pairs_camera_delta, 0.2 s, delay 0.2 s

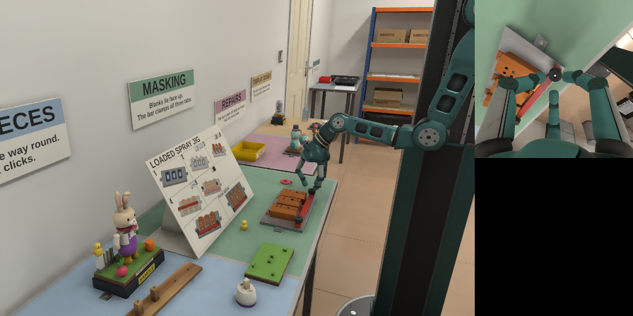R 270 92 1247, -2 94 34, 96 12 -26, 32, tips 0 -25 152, 22 12 153, -21 12 152. Base. Camera 601, 0 -93 -36

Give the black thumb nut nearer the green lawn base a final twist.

position x=-28 y=-5 z=-36 rotation rx=+8.3 ry=-32.0 rz=-19.5 grip=+1 thumb thumb_x=+0 thumb_y=+0 thumb_z=+0 index index_x=+0 index_y=+0 index_z=+0 middle middle_x=+0 middle_y=+0 middle_z=+0 | base forward=+0 left=+0 turn_left=+0.0
